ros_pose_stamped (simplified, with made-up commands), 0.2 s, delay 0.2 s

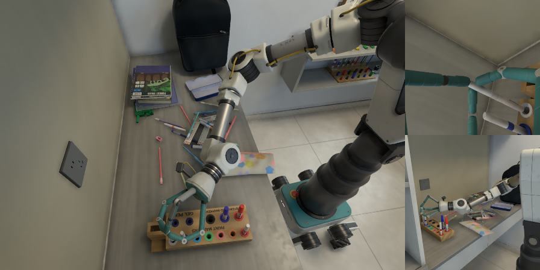R 716 123 148, 76 65 -4, -3 -2 -100, 9, tips 0 -10 167, 10 6 167, -9 6 167. Base. Camera 622 250 697, -12 -60 -79, -97 23 -3
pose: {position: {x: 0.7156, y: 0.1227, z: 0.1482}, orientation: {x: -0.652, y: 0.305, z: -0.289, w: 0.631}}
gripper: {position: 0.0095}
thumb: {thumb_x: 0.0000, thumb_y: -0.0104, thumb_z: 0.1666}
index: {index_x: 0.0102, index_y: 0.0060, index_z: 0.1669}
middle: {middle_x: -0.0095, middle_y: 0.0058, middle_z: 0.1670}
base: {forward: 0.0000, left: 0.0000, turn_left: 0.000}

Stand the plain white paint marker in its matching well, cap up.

pose: {position: {x: 0.7175, y: 0.1227, z: 0.1435}, orientation: {x: -0.652, y: 0.305, z: -0.289, w: 0.631}}
gripper: {position: 0.0000}
thumb: {thumb_x: 0.0000, thumb_y: -0.0083, thumb_z: 0.1656}
index: {index_x: 0.0056, index_y: 0.0040, index_z: 0.1649}
middle: {middle_x: -0.0059, middle_y: 0.0037, middle_z: 0.1651}
base: {forward: -0.0001, left: 0.0001, turn_left: 0.000}
